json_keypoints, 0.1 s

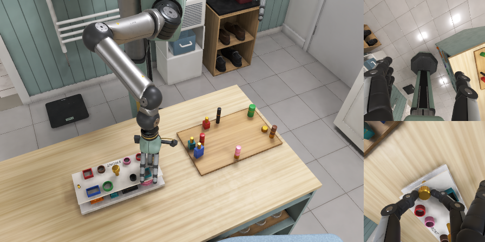R 80 -711 87, 0 1 -100, 2 -100 -1, 24, tips 0 -21 146, 23 105 127, 0 21 148, -23 104 128. L 484 29 315, 0 0 -100, 0 -100 0, 126, tips 0 76 145, 23 -74 147, 0 -74 147, -23 -74 147. Base. Camera 256 -1425 1122, -6 66 -75, 100 10 0
{"right": {"points": [79.5, -712.1, 207.0, 79.7, -689.5, 87.1, 80.5, -733.3, 86.9], "thumb": [0.0, -20.7, 146.0], "index": [23.0, 104.7, 127.1], "middle": [0.0, 20.8, 148.3], "ring": [-23.0, 103.9, 127.8]}, "left": {"points": [484.3, 28.6, 435.3, 484.1, -44.2, 315.1, 484.1, 101.9, 315.4], "thumb": [0.0, 75.7, 144.9], "index": [23.0, -74.1, 146.5], "middle": [0.0, -74.1, 146.5], "ring": [-23.0, -74.1, 146.5]}, "base": [0.0, 0.0, 0.000]}

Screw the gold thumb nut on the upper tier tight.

{"right": {"points": [79.9, -713.6, 207.9, 71.4, -691.8, 88.0, 88.7, -733.5, 87.7], "thumb": [0.0, -20.7, 145.0], "index": [23.0, 104.8, 127.0], "middle": [0.0, 22.5, 148.3], "ring": [-23.0, 104.0, 127.8]}, "left": {"points": [484.2, 28.4, 435.3, 484.0, -44.3, 315.1, 484.0, 101.8, 315.6]}, "base": [0.0, 0.1, 0.000]}
